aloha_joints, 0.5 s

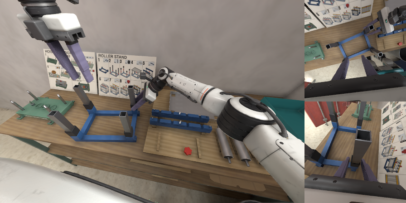R joints 80 -14 -91 35 -60 62 -66, 508 229 93, -16 63 -76, 97 25 0, 46. L joints 126 65 -94 104 -67 114 -137, 380 340 339, 0 0 -100, 0 -100 0, 50. Torso joints 397. Base. Head 15 45. Camera 148 22 529, 68 19 -71, 27 -96 0
[2.207, 1.137, -1.642, 1.819, -1.165, 1.983, -2.383, 0.39, 1.392, -0.244, -1.581, 0.612, -1.056, 1.087, -1.160, 0.36, 0.397, 0.000, 0.000, 0.000, 0.270, 0.790]

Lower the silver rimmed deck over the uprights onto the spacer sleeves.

[2.175, 1.103, -1.644, 1.847, -1.173, 1.929, -2.326, 0.19, 1.447, -0.077, -1.576, 0.812, -1.058, 1.097, -1.076, 0.19, 0.397, 0.000, 0.000, 0.000, 0.269, 0.790]
